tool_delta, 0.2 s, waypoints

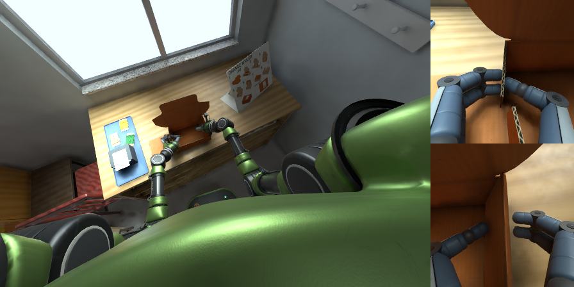R -77 834 516, -30 74 60, 91 4 41, 32, tips 0 -27 129, 12 22 130, -12 22 130. L -291 829 432, -27 42 87, 96 4 28, 0, tips 0 8 129, 12 -7 130, -12 -6 130. Base. Camera 1646, 0 91 41, 100 0 0

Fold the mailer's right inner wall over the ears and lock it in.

R497503516498500500495t500503499i500498499m500497499 L498501500500504501500t500489493i500511491m500511493 B500500500
